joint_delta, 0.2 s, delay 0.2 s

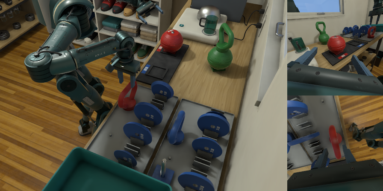R joints 90 129 -90 138 90 -90 -29, 171 -457 1001, 0 -1 -100, -62 79 -1, 46. L joints 53 37 -68 72 -25 51 -120, 545 56 973, 12 -99 -9, -93 -8 -35, 110. Torso joints 433. Base. Camera -68 -1176 1712, 28 63 -72, 91 -40 0

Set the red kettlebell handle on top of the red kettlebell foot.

R477481415490440579512500 L501501500502500499502500 T498 B500500500
